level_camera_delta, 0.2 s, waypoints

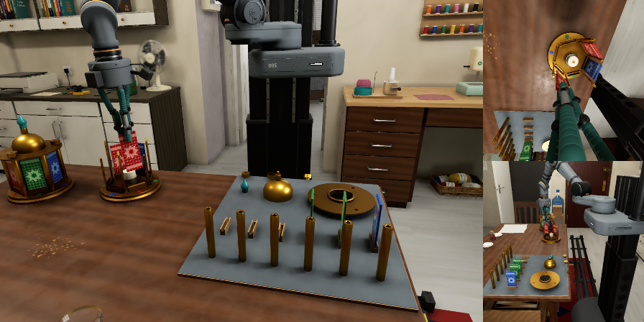R -318 248 827, 4 100 3, -61 0 79, 8. Base. Camera 430, -1 37 93, 100 4 0

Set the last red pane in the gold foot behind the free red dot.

R498547500501500499492 B500500500
